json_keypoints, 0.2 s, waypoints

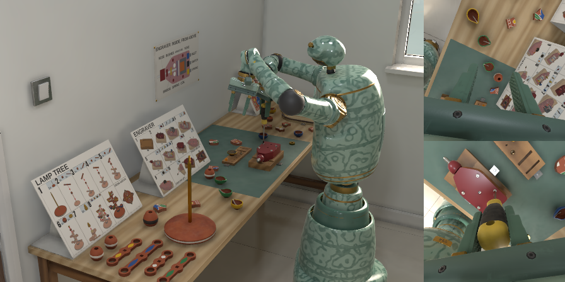R 392 -70 232, 3 3 -100, 66 -75 0, 31. L 455 332 375, 20 18 -96, 98 -1 21, 48. Base. Camera 117 2371 1079, 20 -91 -38, -98 -21 1
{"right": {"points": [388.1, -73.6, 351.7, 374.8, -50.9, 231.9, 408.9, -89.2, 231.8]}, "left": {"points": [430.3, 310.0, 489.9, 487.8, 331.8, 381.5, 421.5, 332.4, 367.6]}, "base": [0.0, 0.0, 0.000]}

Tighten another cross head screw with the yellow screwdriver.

{"right": {"points": [387.0, -71.8, 348.3, 389.0, -61.1, 228.4, 393.8, -80.8, 228.4]}, "left": {"points": [431.0, 310.0, 490.0, 488.5, 331.8, 381.5, 422.2, 332.4, 367.7]}}
